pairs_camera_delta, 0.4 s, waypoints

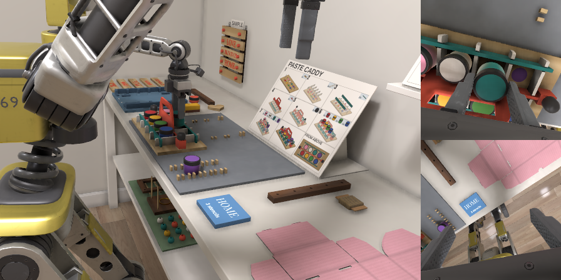R 141 -159 634, -6 93 37, 4 38 -93, 110. L -110 -93 1275, -5 93 37, 41 36 -84, 47. Base. Camera 487, 6 -93 -37

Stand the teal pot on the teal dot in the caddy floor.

R: position x=+0 y=+0 z=+0 | L: position x=-3 y=+19 z=+7 grip=-2 | base forward=+0 left=+0 turn_left=+0.0
